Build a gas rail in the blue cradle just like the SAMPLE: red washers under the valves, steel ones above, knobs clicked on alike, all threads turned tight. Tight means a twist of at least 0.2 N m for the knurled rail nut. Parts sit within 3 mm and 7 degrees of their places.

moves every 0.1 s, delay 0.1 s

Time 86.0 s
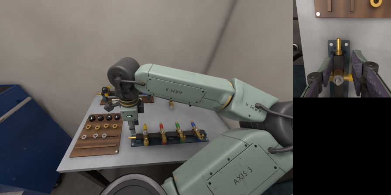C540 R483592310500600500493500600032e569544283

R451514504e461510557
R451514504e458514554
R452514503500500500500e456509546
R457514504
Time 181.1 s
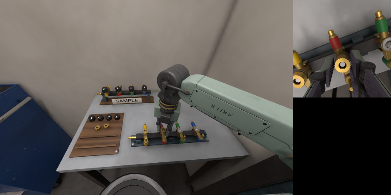C540 R519596311500600500595500469031e579548245

R500500500500458500500
R500500500500455500500e505515508
R501500500500455499500e501503502
R500500500500455500500e501502501
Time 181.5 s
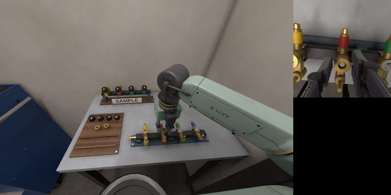C540 R519596311501600500594500533031e581554248

R500500500500455500500e500499499
R500500500500454500500e501501499
R500500500500454500500e501501499
R500500500500460500483e500499498
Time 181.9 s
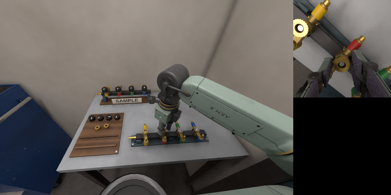C540 R519596311500600500553500585031e582555249

R500500500500493500500e496487492
R500500500500527500500
R500500500500545500500e493480488
R500500501500549500500e496490495
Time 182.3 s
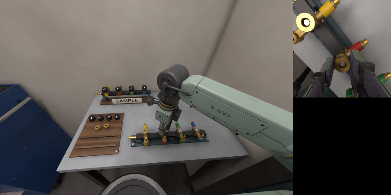C540 R519596311500600500563500578024e580550246

R500500501500549500500e499497499
R500500500500549500500e500500500
R500500500500549500500e500500500
R500500500500547500500e500501501
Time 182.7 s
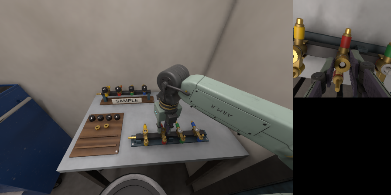C540 R519596311500600500600500509024e579547244

R500500500500538499500
R500500500500528500500e499499500
R500500500500519500500e503508504
R500500500500514500500
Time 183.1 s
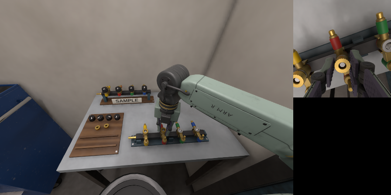C540 R519596311500600500594500467024e579548245

R500500500500510500500
R500500500500506500500
R500500500500503500500
R500500500500502500500
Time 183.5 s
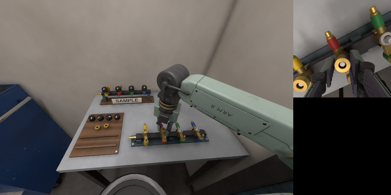C540 R519596311500600500591500458024e579547244

hold
hold
R500500500500501500510
R500500500500501500508
hold
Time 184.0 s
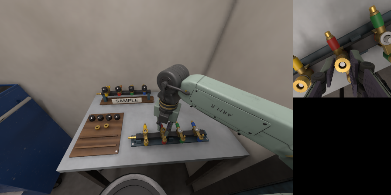C540 R519596311500600500590500457025e579547244

hold
hold
hold
R499490500
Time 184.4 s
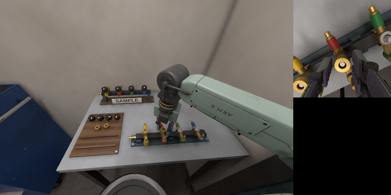C540 R519596311500600500590500457032e579547244

R497481501500499500500
R490482502500494500500
R483489503500488500500
R479496503500484500500
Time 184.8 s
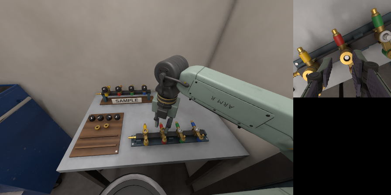C540 R516590311500600500593500462032e578544246

R477500503500482500500
R476502504500481500500
R476503504500481500500
R476503504500482500500
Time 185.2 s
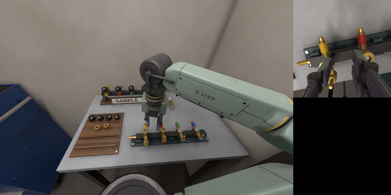C540 R506590313501600500599499488032e577544257

R476502504500481500500
R477502504500481500500
R476502503500482501500
R473503504500486501500
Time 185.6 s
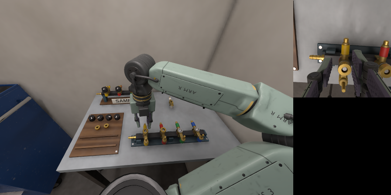C540 R495591314501600500598499519032e573544272

R469504505500489501500
R470505505500489500500
R472505504500486500500e484502533
R474505504500483500500e486517540
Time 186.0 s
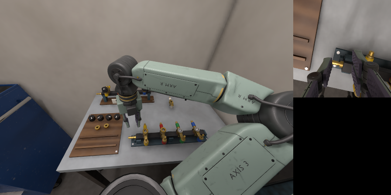C540 R482593316501600500593499537032e566542286

R474505504500482501500e485520540
R475505504500482501500e482513533
R474505503500481500500
R475506504501481500500
